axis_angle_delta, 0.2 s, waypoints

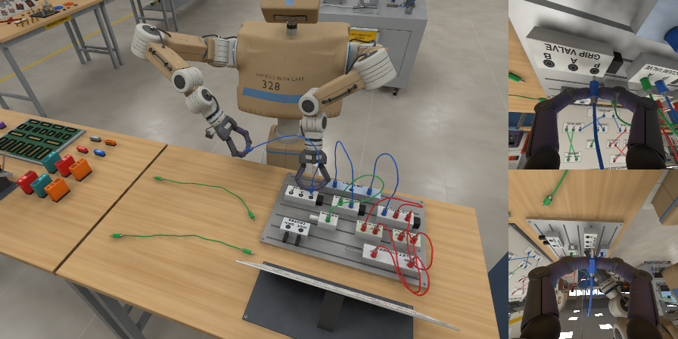R 379 -101 196, 2 62 -78, -99 11 6, 6, tips 0 -13 129, 0 10 130. L 422 120 80, 49 5 -87, -12 99 -1, 7, tips 0 13 130, 0 -11 130. Base. Camera 1178 94 871, -72 -16 -68, -18 98 -4

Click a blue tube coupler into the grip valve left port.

right position: 0.1 -0.2 -1.3; rotation: 0.08 -0.90 0.44 3.7; gripper: 0.0; thumb: 0.0 1.4 -1.0; index: 0.0 -2.3 -1.8
left position: 0.0 -0.1 0.0; rotation: 0.34 -0.35 -0.87 0.1; gripper: 0.0; thumb: 0.0 -1.6 -1.0; index: 0.0 2.5 -1.8
base: 0.0 0.0 0.0
